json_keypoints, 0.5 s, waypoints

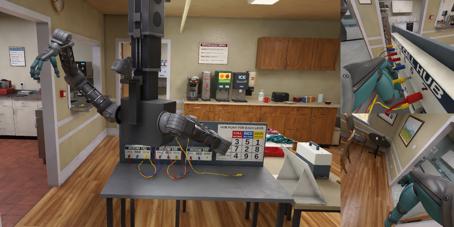R 470 -252 739, 0 0 -100, 100 0 0, 96, tips 15 -12 123, 21 106 124, 4 106 125, -13 107 122. L -393 -23 258, -43 -26 -87, -53 85 0, 2, tips 18 -35 106, 18 -59 107, 7 -45 63, -11 -44 56. Base. Camera 1198 952 812, -82 -53 -19, -55 84 3
{"right": {"points": [470.2, -252.5, 858.6, 412.3, -252.4, 738.6, 528.3, -252.4, 738.7], "thumb": [14.9, -12.0, 123.1], "index": [21.1, 105.7, 124.2], "middle": [3.9, 106.3, 125.3], "ring": [-12.5, 106.7, 121.6]}, "left": {"points": [-342.4, 8.1, 362.2, -399.4, -13.8, 258.3, -387.5, -32.8, 258.2], "thumb": [18.1, -34.5, 106.1], "index": [18.3, -58.9, 107.1], "middle": [6.7, -45.1, 62.7], "ring": [-10.7, -43.7, 55.6]}, "base": [0.0, 0.0, 0.000]}

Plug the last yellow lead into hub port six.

{"right": {"points": [470.1, -252.5, 858.5, 412.2, -252.5, 738.5, 528.2, -252.5, 738.6]}, "left": {"points": [-355.1, 0.9, 363.0, -411.6, -22.2, 259.1, -400.9, -39.1, 259.1], "thumb": [19.3, -47.5, 99.6], "index": [21.3, -45.0, 97.6], "middle": [6.7, -45.0, 62.7], "ring": [-10.7, -43.3, 55.6]}, "base": [-0.1, -0.1, 0.001]}
